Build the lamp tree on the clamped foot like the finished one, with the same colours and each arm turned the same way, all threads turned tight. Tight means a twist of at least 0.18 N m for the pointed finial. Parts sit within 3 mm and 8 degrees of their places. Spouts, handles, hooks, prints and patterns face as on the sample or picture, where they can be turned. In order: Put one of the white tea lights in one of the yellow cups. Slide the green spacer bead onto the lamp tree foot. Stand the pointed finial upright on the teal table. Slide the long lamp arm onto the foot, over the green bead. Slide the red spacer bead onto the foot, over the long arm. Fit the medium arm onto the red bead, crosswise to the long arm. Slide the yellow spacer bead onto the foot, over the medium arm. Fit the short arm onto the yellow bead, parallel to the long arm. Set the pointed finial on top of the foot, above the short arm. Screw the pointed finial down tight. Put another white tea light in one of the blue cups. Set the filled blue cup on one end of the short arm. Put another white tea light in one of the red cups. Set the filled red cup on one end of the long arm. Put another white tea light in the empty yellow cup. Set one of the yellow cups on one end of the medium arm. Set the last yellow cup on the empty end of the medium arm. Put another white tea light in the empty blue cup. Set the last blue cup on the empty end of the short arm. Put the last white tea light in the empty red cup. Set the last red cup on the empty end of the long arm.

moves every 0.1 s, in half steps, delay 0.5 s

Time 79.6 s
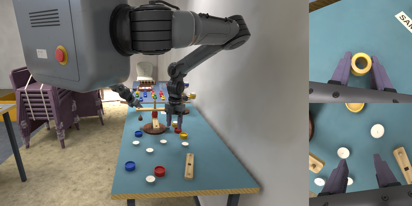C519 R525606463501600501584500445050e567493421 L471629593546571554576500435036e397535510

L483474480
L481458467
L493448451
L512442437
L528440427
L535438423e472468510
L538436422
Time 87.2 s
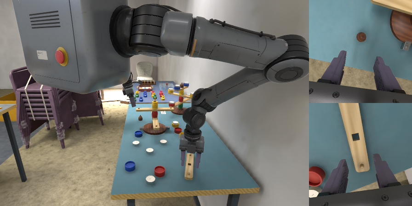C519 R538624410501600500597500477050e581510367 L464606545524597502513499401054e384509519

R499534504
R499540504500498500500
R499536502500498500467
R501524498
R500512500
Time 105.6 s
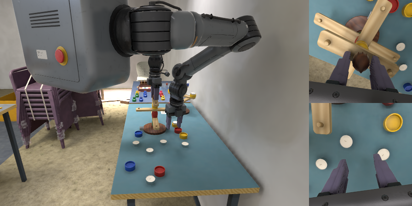C519 R524606463495599513595500533050e572494413 L500582510500600500545500411039e432486511

L500500500501390498500e500500500
L500502500500390500500e500504500
L500500500500392500500e503500499
L500500500500392500500e500498500
L500498500500392500482e500498500
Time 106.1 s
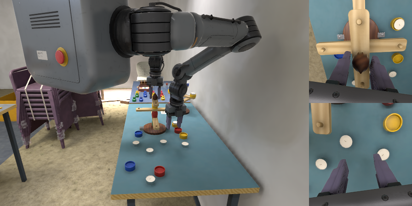C519 R525606463495599513595500533050e572494412 L500582510500600500600500494039e432486511

L500500500500392500500e500500500
L500500500500400500500e500500500
L500500500500438500500
L500500500500478500500
hold
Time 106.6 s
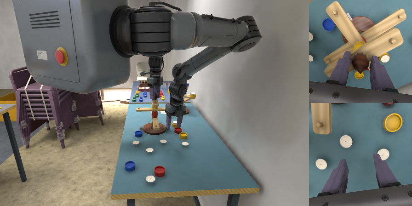C519 R525606463495599513595500533050e572494412 L500582510500600500555500583039e432485511

L500500500500500500491
hold
hold
L500500500500544500500
L500500500500588500500
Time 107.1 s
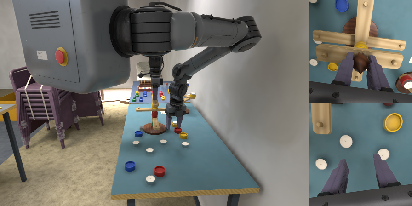C519 R525606463495599513595500533050e572494412 L500582510500600500500500600029e432486511

L500500500500602500500e509470490
L500500500500602500500
L500500500500604500500
L500500500500604500500e513470487
L500500500500602500500
L500500500500602500500
L500500500502604501500e508482490
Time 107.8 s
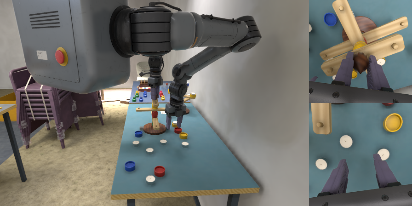C519 R525606463495599513595500533050e572494412 L500582510500600500558500581029e433482510

L500500500502604501500e506492494
L500500500499602502500e503498497
L500500500499602502500e500502500
L500500500500604500500e503500499
L500500500500604500500e501494498
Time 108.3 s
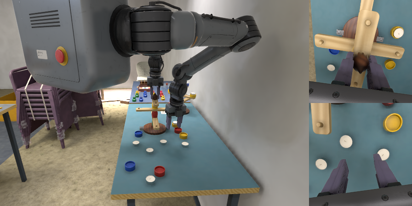C519 R525606463495599513595500533050e572494413 L500582510500600500600500495029e435474507

L500500500502604501500e499504502
L500500500502604501500
L500500500500602500500e501496498
L500500500500602500500e497504503
L500498500500604500500e502504501
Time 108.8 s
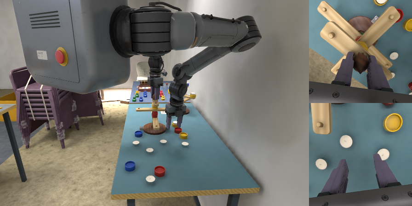C519 R525606463495599513595500533050e572494412 L500582510500600500551500414029e436473506

L500498500499604502500e503500499
L499498502500604500500e500500500
L499498502500604500510
L499498502500602500500
L499498502500596500500
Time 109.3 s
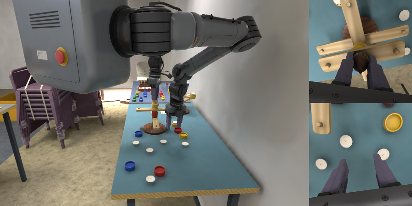C519 R525606463495599513595500533050e572494412 L500582510500600500456500410029e436473506

L499498502502560501500
hold
L501500498500502500500
hold
hold
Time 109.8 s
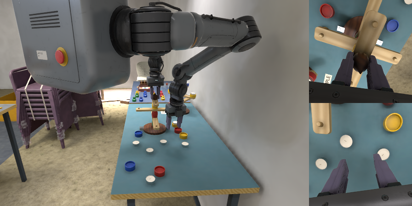C519 R525606463495599513595500533050e572494412 L500582510500600499401500487029e437471504

hold
L500500500500454500500
L500500500500408500500
L500500500500392500500
L500502500500392500500
L500502500500392500500
L500500500500392500500
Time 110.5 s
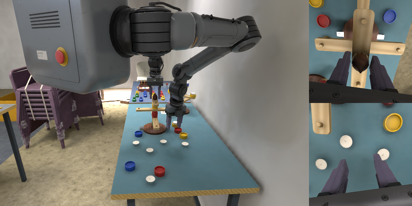C519 R525606463495599513595500533050e572494412 L500582510500600500400500505039e438469503

L500500500500392500500
L500500500500392500500
L500500500500392500500
L500500500502392501500
L500500500502392501500e494512504
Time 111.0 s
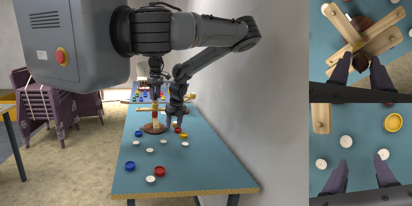C519 R525606463495599513595500533050e572494412 L500582510500600500440500420039e435477507

L500500500501392498500e497502501
L500500500501392498500e500498500
L500500500500392500500e500500500
L500500500500392500500e503500499
L500500500500392500500e503498499
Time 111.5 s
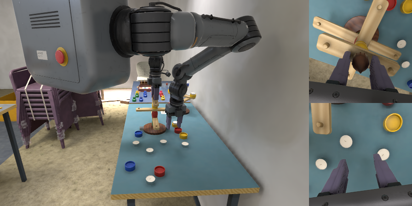C519 R525606463495599513595500533050e572494412 L500582510500600500539500408039e432485510

R500500500 L500500500500392500500e500500500
L500502500500392500500e500502500
L500500500500390500500e500502500
L500498500500392500500e500498500
L500500500500392500500e500500500
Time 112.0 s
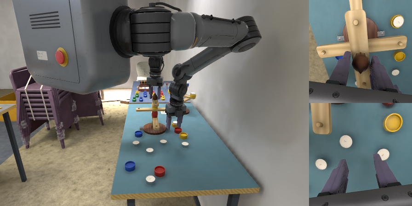C519 R525606463495599513595500533050e572494412 L500582510500600500599500487039e432486511

L500500500502392501500e500500500
L500500500500392500500e500498500
L501500498501392498483e500500500
L500500500500392500500e497500501
L500500500500398500500e500502500
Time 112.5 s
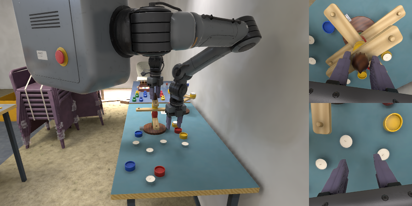C519 R525606463495599513595500533050e572494412 L500582510500600500561500579039e432486511

L500500500500438500500
L500500500500478500500
hold
hold
L500500500500502500490
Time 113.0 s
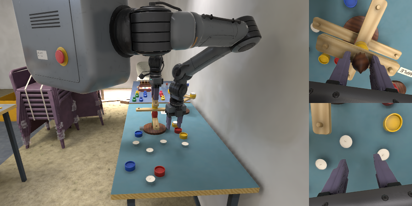C519 R525606463495599513595500533050e572494412 L500582510500600500463500593038e432486511

hold
hold
L500500500500546500500
L500500500500592500500
L500500500500608500500e509468490
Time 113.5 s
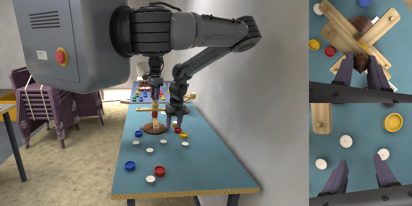C519 R525606463495599513595500533050e572494412 L500582510500600500438500579029e432486511

L500500500500608500500
L500500500500608500500
L500500500500608500500e513472487
L500500500500608500500
L500500500500608500500
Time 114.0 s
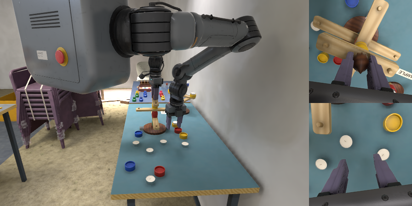C519 R525606463495599513595500533050e572494412 L500582510500600500479500598029e432484510

L500500500499608502500e510482489
L500500500499608502500e506492494
L500500500500608500500e503500499
L500498500500610500500e503500499
L500498500502608501500e500500500
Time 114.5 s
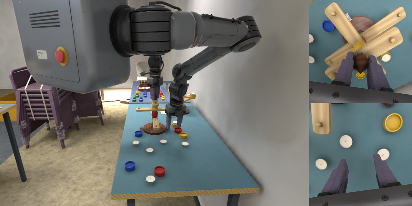C519 R525606463495599513595500533050e572494413 L500582510500600500574500567029e435476507

L500498500500608500500e503500499
L500498500499608502500e503496497
L500498500500608500500e500500500
L500498500500610500500e499504502
L498498499502610501500
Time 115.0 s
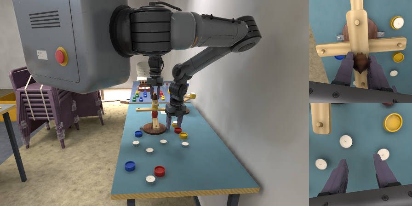C519 R525606463495599513595500533050e572494412 L500582510500600500595500470029e436474506

L498498499500608500500e501494498
L498498499499608502500e499504502
L500498500499608502500e500502500
L499498502500608500500e500498500
L499498502500608500500e500500500
